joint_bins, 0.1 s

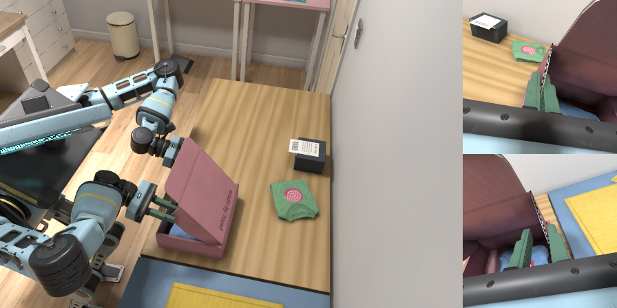R joints 149 21 -106 135 -144 102 119, 518 -67 960, 95 -4 -30, -5 -100 -4, 24. L joints 142 42 -104 139 -156 94 106, 546 158 955, 96 5 -29, 7 -100 6, 2. Torso joints 267. Base. Camera 769 -618 1813, -11 69 -71, 98 20 4

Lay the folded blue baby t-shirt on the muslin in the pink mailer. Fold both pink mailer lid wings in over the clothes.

130 129 132 133 132 128 125 57 128 128 128 128 128 128 128 7 128 128 128 128
